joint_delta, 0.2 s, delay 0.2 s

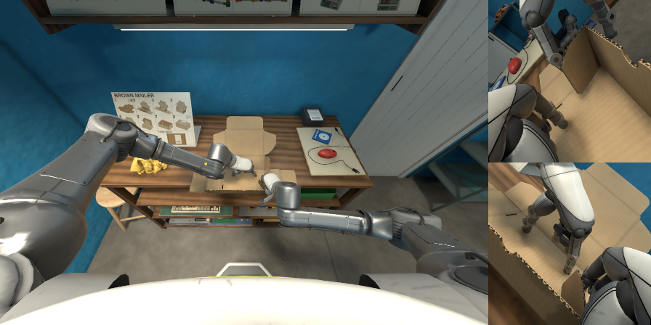R joints 27 42 -76 119 -5 -70 78, 488 -99 861, 8 3 -100, 97 23 8, 39, tips 12 11 134, 16 87 136, 7 47 80, -11 44 71. L joints 70 34 -111 91 43 -10 16, 589 -5 835, 18 -2 -98, -4 100 -2, 68, tips 9 8 133, 16 -106 136, 7 -47 80, -11 -43 71. Torso joints 852. Base. Head 0 52. Camera 128 -1 1543, 61 0 -79, 0 -100 0

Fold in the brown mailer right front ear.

R530480500509573454479483t502514500i500493500m499500500r500500500 L500495492493505501498485t501498500i502509502m500500500r500500500 B500500500
